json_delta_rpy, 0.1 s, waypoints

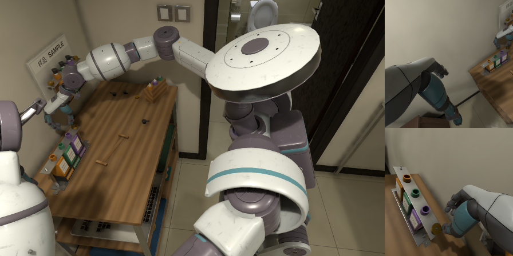R 920 -180 975, 0 0 -100, 81 58 0, 34, tips 22 31 153, 34 85 154, 9 85 154. L 608 307 1306, 0 0 -100, -100 0 0, 119, tips 21 14 152, 30 -130 154, 6 -130 154. Base. Camera 157 497 1761, 14 -70 -70, -98 -20 1

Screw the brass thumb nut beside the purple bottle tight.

{"right": {"position": {"x": -38.0, "y": -2.8, "z": -1.2}, "rotation": {"roll": 0.5, "pitch": -0.1, "yaw": -0.1}, "grip": 0.28, "thumb": {"thumb_x": 0.5, "thumb_y": 0.2, "thumb_z": 0.4}, "middle": {"middle_x": 0.0, "middle_y": 0.2, "middle_z": 0.1}}, "left": {"position": {"x": 0.4, "y": 0.1, "z": 0.2}, "rotation": {"roll": 0.1, "pitch": 0.2, "yaw": -0.1}}, "base": {"forward": -0.7, "left": 0.1, "turn_left": 0.0}}
